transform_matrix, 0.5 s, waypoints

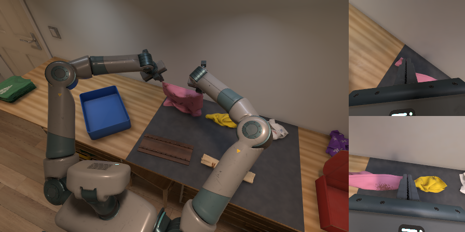R 785 -118 1139, 62 -2 -78, -2 -100 0, 2. L 774 137 1150, 63 -2 -78, 53 -72 45, 2. Base. Camera -45 -238 1820, 64 22 -74, 36 -93 3
right matrix: 0.782 -0.024 0.623 0.785 -0.018 -1.000 -0.016 -0.118 0.624 0.002 -0.782 1.139; gripper: 0.002
left matrix: 0.570 0.534 0.625 0.774 0.695 -0.719 -0.019 0.137 0.439 0.445 -0.780 1.150; gripper: 0.002
base: 0.000 0.000 0.000

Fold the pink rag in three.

right matrix: 0.827 -0.024 0.562 0.727 -0.022 -1.000 -0.010 -0.116 0.562 -0.004 -0.827 1.091; gripper: 0.005
left matrix: 0.602 0.566 0.564 0.713 0.692 -0.722 -0.013 0.139 0.400 0.398 -0.826 1.098; gripper: 0.005
base: 0.000 0.000 -0.001
